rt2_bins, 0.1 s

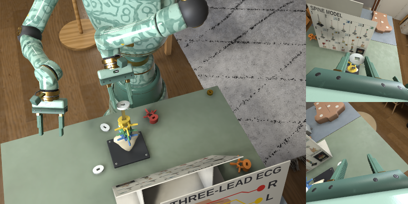R 595 -170 216, 64 9 -77, 15 -99 0, 61. L 509 78 338, 61 34 -72, 48 -87 0, 45. Base. Camera 1144 300 1218, -59 -11 -80, -19 98 0

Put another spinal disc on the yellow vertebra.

0 128 128 128 128 128 128 114 125 127 127 128 128 128 175 128 128 128
